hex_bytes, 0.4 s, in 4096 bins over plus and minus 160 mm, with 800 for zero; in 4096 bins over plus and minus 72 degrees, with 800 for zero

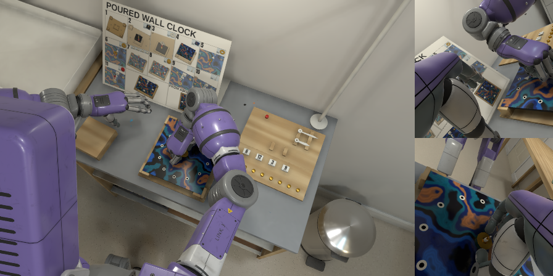R -71 1004 362, -1 100 0, -65 -1 -76, 15, tips 17 26 107, 17 68 108, 7 44 74, -10 40 66. L -222 894 441, 36 93 12, -88 37 -29, 96, tips 15 9 124, 21 -102 125, 4 -102 125, -12 -103 122. Base. Camera 1033, 0 92 38, 100 0 0

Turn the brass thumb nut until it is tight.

8027FE8048028027FAE3080383D7FF7FE7CE7FC800800800800800800800800800800800800000800800800800800800800800800800800800800800800
